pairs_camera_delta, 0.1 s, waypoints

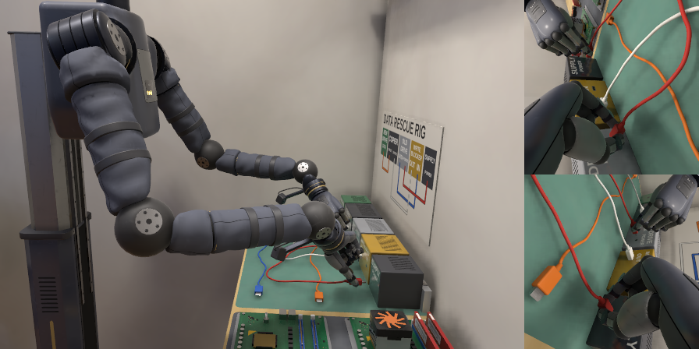R 202 230 901, 55 82 16, 6 -22 97, 1, tips 16 35 124, 17 58 126, 7 45 62, -10 43 56, -22 42 51. L 216 182 1111, 56 82 16, 5 -22 97, 1, tips 16 -36 124, 16 -59 125, 7 -45 62, -10 -43 55, -22 -42 50. Base. Camera 466, 2 -97 -22

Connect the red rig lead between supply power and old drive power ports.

R: position x=+1 y=+3 z=+1 rotation rx=-0.5 ry=-0.1 rz=+0.6 grip=-1 thumb thumb_x=+2 thumb_y=+14 thumb_z=-5 index index_x=+2 index_y=-15 index_z=-6 middle middle_x=+0 middle_y=+0 middle_z=+0 ring ring_x=+0 ring_y=+0 ring_z=+0 little little_x=+1 little_y=+0 little_z=+0 | L: position x=+0 y=+1 z=+1 rotation rx=-0.2 ry=+0.0 rz=-0.2 grip=-1 thumb thumb_x=+1 thumb_y=-11 thumb_z=-3 index index_x=+2 index_y=+12 index_z=-4 middle middle_x=+0 middle_y=+0 middle_z=+0 ring ring_x=+0 ring_y=+0 ring_z=+0 little little_x=+1 little_y=+0 little_z=+1 | base forward=+0 left=+0 turn_left=+0.0
